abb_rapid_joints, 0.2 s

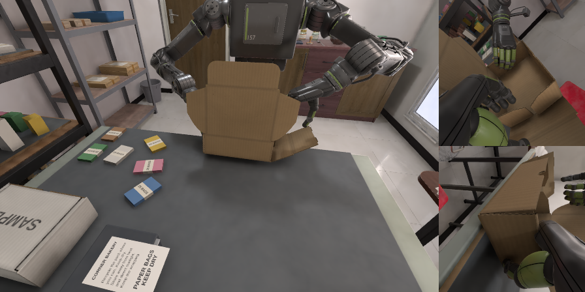R joints 28 49 -48 107 59 -31 -69, 512 -147 41, 76 4 -65, -4 100 1, 4, tips 19 49 121, 21 67 125, 3 67 125, -13 68 121, -28 67 109. L joints 61 43 -58 92 99 -69 -56, 492 128 133, 11 -10 -99, 3 99 -10, 56, tips 15 -11 124, 21 -82 125, 4 -82 125, -12 -82 122, -27 -85 109. Torso joints 380. Base. Camera 1048 18 437, -78 -17 -61, -21 98 -1
T_ROB_R: MoveAbsJ [28.4,49.0,-48.4,107.1,59.1,-30.9,-69.5], vmax, fine, tool0;
T_ROB_R: g_MoveTo 3.5;
T_ROB_R: Set_thumb [19.3,48.7,121.1];
T_ROB_R: Set_index [20.9,67.1,124.8];
T_ROB_R: Set_middle [3.5,67.5,124.5];
T_ROB_R: Set_ring [-12.6,67.7,121.4];
T_ROB_R: Set_little [-27.7,67.4,108.9];
T_ROB_L: MoveAbsJ [60.8,43.5,-58.1,91.7,99.3,-69.5,-55.7], vmax, fine, tool0;
T_ROB_L: g_MoveTo 55.9;
T_ROB_L: Set_thumb [15.3,-11.2,124.2];
T_ROB_L: Set_index [21.0,-81.9,125.4];
T_ROB_L: Set_middle [3.8,-82.3,125.4];
T_ROB_L: Set_ring [-12.1,-82.5,121.8];
T_ROB_L: Set_little [-27.5,-85.4,109.1];
Set_torso [379.9];
Set_base [0.0,0.0,0.0];

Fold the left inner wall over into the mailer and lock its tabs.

T_ROB_R: MoveAbsJ [26.9,48.0,-48.3,106.1,55.9,-29.2,-69.3], vmax, fine, tool0;
T_ROB_R: g_MoveTo 0.0;
T_ROB_R: Set_thumb [19.5,70.7,108.5];
T_ROB_R: Set_index [20.3,53.1,120.1];
T_ROB_R: Set_middle [3.8,60.1,122.0];
T_ROB_R: Set_ring [-12.4,64.2,120.5];
T_ROB_R: Set_little [-27.4,65.6,109.0];
T_ROB_L: MoveAbsJ [57.8,46.9,-53.7,88.0,108.9,-72.7,-61.3], vmax, fine, tool0;
T_ROB_L: g_MoveTo 55.7;
T_ROB_L: Set_thumb [15.3,-11.3,124.2];
T_ROB_L: Set_index [20.3,-81.7,125.3];
T_ROB_L: Set_middle [3.8,-82.5,125.4];
T_ROB_L: Set_ring [-12.1,-82.7,121.8];
T_ROB_L: Set_little [-27.4,-84.7,109.1];
